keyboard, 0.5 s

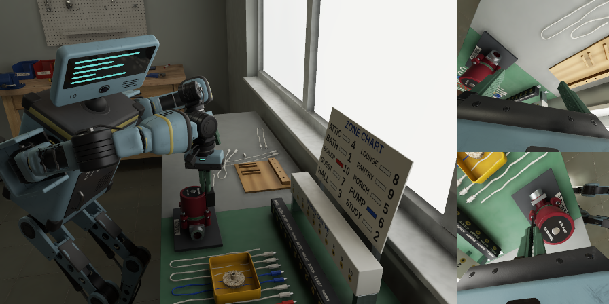R -90 566 1026, 0 100 0, -99 0 16, 4. L -103 538 1296, 24 94 -25, 71 0 70, 110. Base. Camera 737, -1 40 92, 100 4 0

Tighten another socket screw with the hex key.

R> a4 s2 q63 x4
